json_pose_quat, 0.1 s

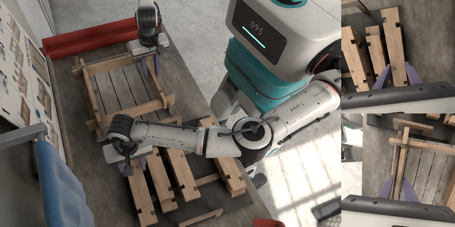R 373 -231 909, 0 0 -100, 99 -14 0, 34. L 594 69 872, 0 0 -100, 98 -18 0, 49. Base. Camera 658 411 1709, -27 -47 -84, -87 49 1
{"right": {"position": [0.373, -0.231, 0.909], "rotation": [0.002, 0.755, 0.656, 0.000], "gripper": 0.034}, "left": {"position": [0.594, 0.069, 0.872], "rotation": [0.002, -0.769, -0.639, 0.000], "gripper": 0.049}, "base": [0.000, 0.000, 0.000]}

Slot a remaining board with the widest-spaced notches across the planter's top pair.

{"right": {"position": [0.373, -0.231, 0.910], "rotation": [0.002, 0.755, 0.656, 0.001], "gripper": 0.037}, "left": {"rotation": [0.002, -0.769, -0.639, 0.001], "gripper": 0.039}}
